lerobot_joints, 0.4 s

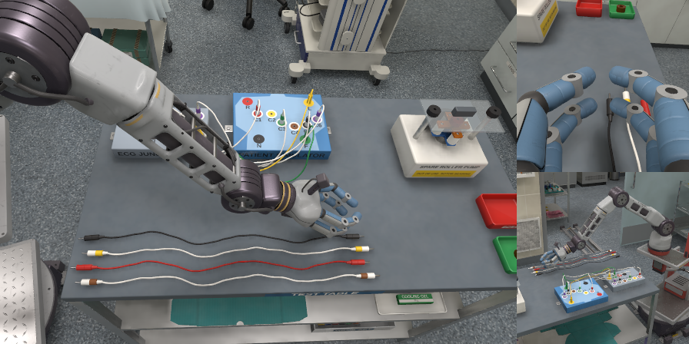R joints 25 52 92 -9 -30 91, 1054 -333 91, 86 -31 -40, -30 -95 8, 12, tips 18 -14 147, 18 14 147, -18 15 147, -18 -14 147. Torso joints 418. Base. Camera 705 -570 767, 25 49 -84, 93 -35 8
{"j1.pos": 24.5, "j2.pos": 51.6, "j3.pos": 91.6, "j4.pos": -9.0, "j5.pos": -29.7, "j6.pos": 90.6, "grip.pos": 10, "thumb_x.pos": 18.4, "thumb_y.pos": -14.2, "thumb_z.pos": 146.7, "index_x.pos": 18.4, "index_y.pos": 14.2, "index_z.pos": 146.6, "middle_x.pos": -18.4, "middle_y.pos": 14.9, "middle_z.pos": 146.5, "ring_x.pos": -18.4, "ring_y.pos": -14.4, "ring_z.pos": 147.1, "t1.pos": 417.5, "forward.pos": 0.0, "left.pos": 0.0, "turn_left.pos": 0.0}

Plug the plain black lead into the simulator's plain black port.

{"j1.pos": 25.5, "j2.pos": 58.5, "j3.pos": 88.2, "j4.pos": -8.8, "j5.pos": -33.5, "j6.pos": 95.7, "grip.pos": 10, "thumb_x.pos": 18.4, "thumb_y.pos": -14.1, "thumb_z.pos": 147.0, "index_x.pos": 18.4, "index_y.pos": 14.2, "index_z.pos": 146.8, "middle_x.pos": -18.4, "middle_y.pos": 14.7, "middle_z.pos": 146.3, "ring_x.pos": -18.4, "ring_y.pos": -14.8, "ring_z.pos": 147.3, "t1.pos": 417.5, "forward.pos": 0.0, "left.pos": 0.0, "turn_left.pos": 0.0}
